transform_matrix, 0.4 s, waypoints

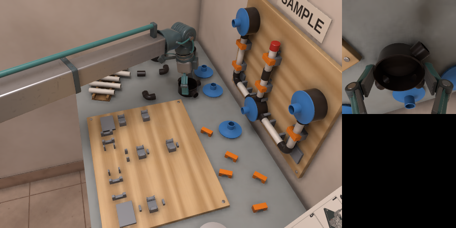R 1012 399 879, 11 -6 -99, 50 87 0, 79. Base. Camera 682 -455 1662, 20 66 -72, 96 -28 1
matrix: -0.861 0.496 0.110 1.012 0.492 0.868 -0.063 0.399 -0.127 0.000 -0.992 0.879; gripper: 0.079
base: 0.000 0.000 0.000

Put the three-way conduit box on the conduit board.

matrix: -0.853 0.511 0.109 0.988 0.507 0.860 -0.065 0.381 -0.127 0.000 -0.992 0.923; gripper: 0.068
